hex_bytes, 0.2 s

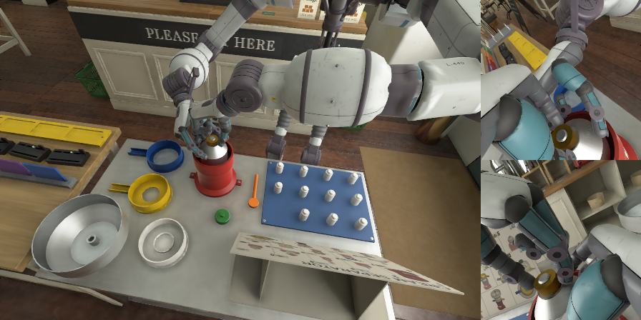R -78 541 509, 75 50 -43, -49 -1 -87, 49, tips 25 12 153, 23 106 155, 9 55 79. L -71 501 501, 1 100 0, 91 -1 -41, 22, tips 21 -28 153, 22 -87 155, 9 -55 93. Camera 712, 2 77 64, 100 -3 0

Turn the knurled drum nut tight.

800801800800800800B828008008008008008008008008008017F97F880B8096EAD20800800800800800800800800800
